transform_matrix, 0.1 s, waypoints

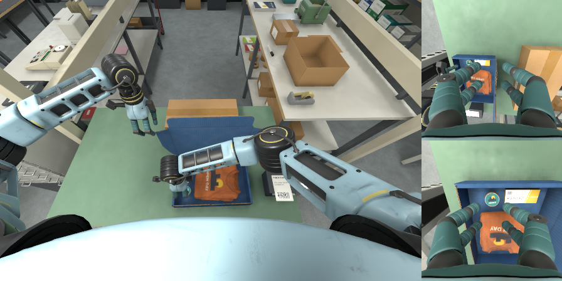R 280 123 115, 0 0 -100, 100 4 0, 36, tips 19 -26 131, 19 26 131, -19 26 131, -19 -26 131. L 446 230 320, -8 0 -100, 100 3 -8, 34, tips 19 25 131, 19 -25 131, -19 -25 131, -19 25 131. Base. Head 0 60. Camera 120 2 792, 50 0 -87, 0 -100 0
right matrix: -0.035 0.999 0.000 0.280 0.999 0.035 -0.003 0.123 -0.003 -0.001 -1.000 0.115; gripper: 0.036; thumb: 0.019 -0.026 0.131; index: 0.019 0.026 0.131; middle: -0.019 0.026 0.131; ring: -0.019 -0.026 0.131
left matrix: -0.035 0.996 -0.082 0.446 0.999 0.035 0.001 0.230 0.003 -0.082 -0.997 0.320; gripper: 0.034; thumb: 0.019 0.025 0.131; index: 0.019 -0.025 0.131; middle: -0.019 -0.025 0.131; ring: -0.019 0.025 0.131
base: 0.000 0.000 0.000
head: 0.000 1.050

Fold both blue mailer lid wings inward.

right matrix: -0.027 1.000 0.000 0.280 1.000 0.027 -0.003 0.123 -0.003 0.000 -1.000 0.125
left matrix: -0.035 0.996 -0.077 0.445 0.999 0.035 0.000 0.230 0.003 -0.077 -0.997 0.321; index: 0.019 -0.025 0.132; ring: -0.019 0.025 0.132
head: -0.002 1.049
